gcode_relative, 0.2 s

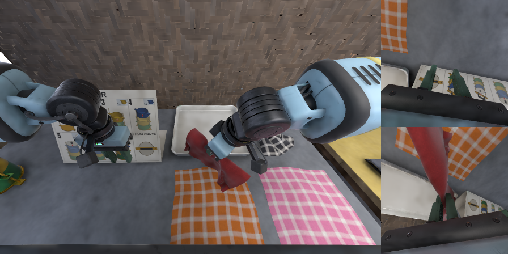R 424 -68 969, 27 27 -93, -71 70 0, 8. L 403 215 954, 0 -1 -100, 0 100 -1, 36. Base. Head 0 46. Camera 197 -1 1305, 70 0 -72, 0 -100 0

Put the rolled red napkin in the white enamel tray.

T1 G91 G1 X-0.1 Y-0.4 Z0.2 A0.0 B0.0 C0.0 S6.4
M100 (base) 4.0 -7.0 0.0
